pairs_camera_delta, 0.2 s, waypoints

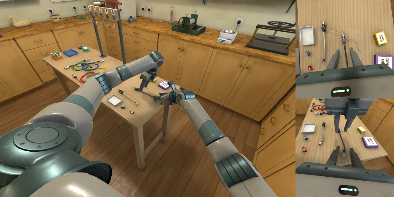R 66 -16 854, -44 -5 90, 85 -36 39, 42. L -32 -79 926, -30 54 79, 59 -54 60, 41. Camera 1422, 0 -74 -67

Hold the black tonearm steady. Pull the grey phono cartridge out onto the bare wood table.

R: position x=+0 y=+3 z=+2 rotation rx=+0.0 ry=+0.2 rz=+0.2 | L: position x=+0 y=+3 z=+3 rotation rx=+0.2 ry=-0.2 rz=-0.2
